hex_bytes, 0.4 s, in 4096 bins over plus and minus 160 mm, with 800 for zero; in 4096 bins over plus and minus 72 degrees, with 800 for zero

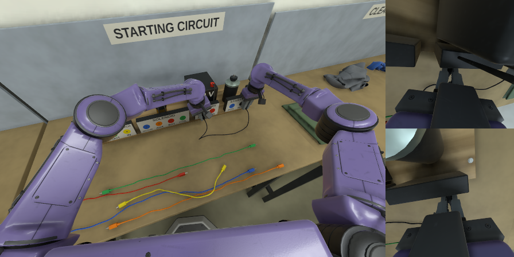R 285 544 565, -3 99 10, 95 0 31, 13. L 53 544 488, 25 95 19, 91 -30 30, 13. Base. Head -5 53. Camera 1487, 0 80 61, 100 0 0

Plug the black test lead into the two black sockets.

8A97FF8128018107FEFF78A180481880581280AFFC7FC8007FF800800
